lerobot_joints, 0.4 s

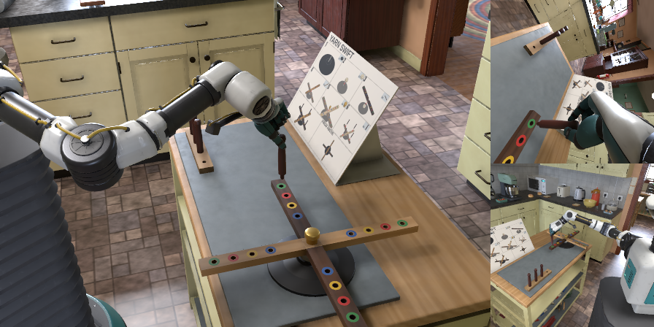R joints 19 75 85 93 -62 -70, 501 -586 200, 40 -30 -86, 61 79 0, 2, tips 15 35 124, 16 59 125, 7 45 63, -10 42 56, -22 42 51. Torso joints 317. Base. Camera -310 -1278 841, 59 59 -55, 69 -72 -3
{"j1.pos": 18.7, "j2.pos": 75.1, "j3.pos": 85.4, "j4.pos": 92.9, "j5.pos": -61.6, "j6.pos": -70.0, "grip.pos": 3, "thumb_x.pos": 15.0, "thumb_y.pos": 34.8, "thumb_z.pos": 123.9, "index_x.pos": 15.7, "index_y.pos": 59.2, "index_z.pos": 125.2, "middle_x.pos": 6.7, "middle_y.pos": 45.4, "middle_z.pos": 62.7, "ring_x.pos": -10.0, "ring_y.pos": 42.0, "ring_z.pos": 56.1, "little_x.pos": -21.9, "little_y.pos": 42.0, "little_z.pos": 50.7, "t1.pos": 316.9, "forward.pos": 0.0, "left.pos": 0.0, "turn_left.pos": 0.0}

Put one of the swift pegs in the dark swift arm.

{"j1.pos": 22.7, "j2.pos": 75.7, "j3.pos": 73.8, "j4.pos": 101.7, "j5.pos": -69.4, "j6.pos": -87.2, "grip.pos": 0, "thumb_x.pos": 16.6, "thumb_y.pos": 50.0, "thumb_z.pos": 118.7, "index_x.pos": 18.4, "index_y.pos": 44.1, "index_z.pos": 119.8, "middle_x.pos": 6.6, "middle_y.pos": 45.0, "middle_z.pos": 62.8, "ring_x.pos": -10.5, "ring_y.pos": 41.5, "ring_z.pos": 56.8, "little_x.pos": -21.6, "little_y.pos": 42.0, "little_z.pos": 50.5, "t1.pos": 316.9, "forward.pos": 0.0, "left.pos": 0.1, "turn_left.pos": 0.0}
